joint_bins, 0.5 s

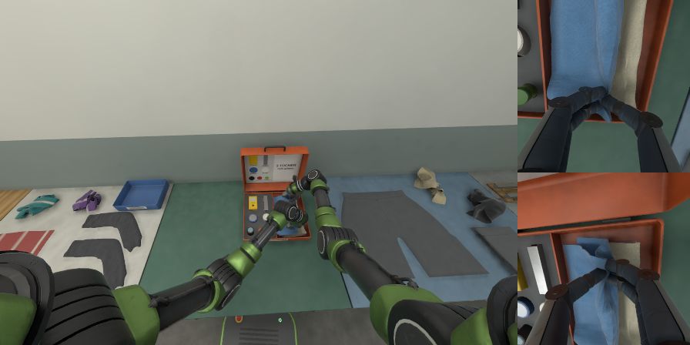R joints 3 33 49 49 -84 72, 680 -152 63, 15 15 -98, 9 -99 -14, 0, tips 0 -5 141, 12 6 145, -12 7 145. L joints -39 19 73 28 -59 123, 512 -168 61, 14 -2 -99, 8 -100 3, 0, tips 0 6 142, 12 -5 144, -12 -7 145. Torso joints 728. Base. Camera 114 2 912, 67 3 -75, 4 -100 0

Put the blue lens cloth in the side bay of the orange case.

136 132 112 130 132 112 0 128 128 128 128 128 128 128 128 128 120 137 107 122 143 129 0 128 128 128 128 128 128 128 128 128 128 128 128 128
